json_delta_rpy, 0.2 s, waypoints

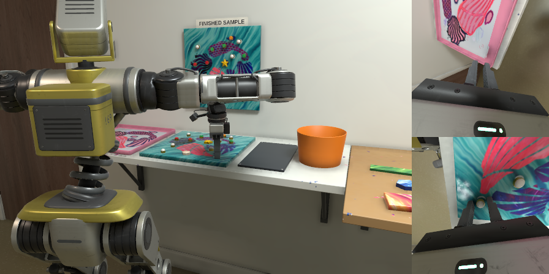R 306 -333 28, 0 0 -100, 100 1 0, 30. L 444 282 131, 54 -20 -82, -77 28 -57, 14. Base. Camera -869 -394 416, 96 8 -27, 8 -100 -2

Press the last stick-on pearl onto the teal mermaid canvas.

{"right": {"position": {"x": 0.8, "y": -0.8, "z": 11.5}, "rotation": {"roll": 0.0, "pitch": -0.1, "yaw": 0.0}}, "left": {"position": {"x": 0.4, "y": -0.2, "z": 0.2}}}
